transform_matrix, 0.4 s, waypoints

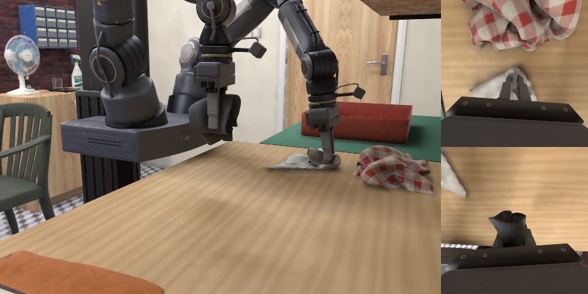R 358 -257 144, 0 1 -100, 15 -99 -1, 28. L 539 9 35, 17 0 -99, -4 -100 0, 13. Base. Camera 739 -1001 281, -44 87 -22, 89 45 0
right matrix: 0.989 0.148 -0.001 0.358 0.148 -0.989 0.006 -0.257 0.000 -0.006 -1.000 0.144; gripper: 0.028
left matrix: 0.985 -0.040 0.170 0.539 -0.040 -0.999 -0.003 0.009 0.170 -0.004 -0.985 0.035; gripper: 0.013
base: 0.000 0.000 0.000

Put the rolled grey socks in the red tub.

right gripper: 0.027
left matrix: 0.984 -0.041 0.174 0.539 -0.041 -0.999 -0.003 0.008 0.174 -0.004 -0.985 0.035; gripper: 0.040
